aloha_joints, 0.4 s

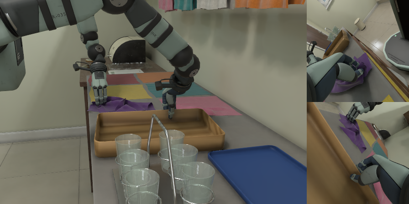R joints 111 6 16 71 -26 -38 -74, 555 -49 28, 0 0 -100, -1 100 0, 7, tips 13 30 104, 17 50 105, 3 49 105, -10 47 102. L joints 131 17 -14 123 -35 -19 -106, 355 191 17, 0 0 -100, 3 100 0, 0, tips 15 -39 101, 16 -51 105, 3 -37 105, -9 -35 100. Torso joints 675. Base. Camera 243 -877 342, 28 91 -29, 95 -30 0
[2.290, 0.302, -0.243, 2.153, -0.611, -0.325, -1.850, 0.00, 0.015, -0.039, 0.101, 0.016, -0.051, 0.105, 0.003, -0.037, 0.105, -0.009, -0.035, 0.100, 1.936, 0.100, 0.275, 1.232, -0.453, -0.666, -1.285, 0.09, 0.013, 0.030, 0.104, 0.017, 0.050, 0.105, 0.003, 0.049, 0.105, -0.010, 0.047, 0.102, 0.675, 0.000, 0.000, 0.000]

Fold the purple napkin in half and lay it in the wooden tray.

[2.291, 0.302, -0.243, 2.153, -0.611, -0.325, -1.850, 0.00, 0.016, -0.056, 0.091, 0.017, -0.036, 0.099, 0.005, -0.029, 0.100, -0.009, -0.035, 0.100, 1.936, 0.100, 0.275, 1.233, -0.453, -0.666, -1.285, 0.49, 0.013, 0.013, 0.104, 0.017, 0.065, 0.105, 0.003, 0.066, 0.105, -0.010, 0.066, 0.102, 0.675, 0.000, 0.000, 0.000]
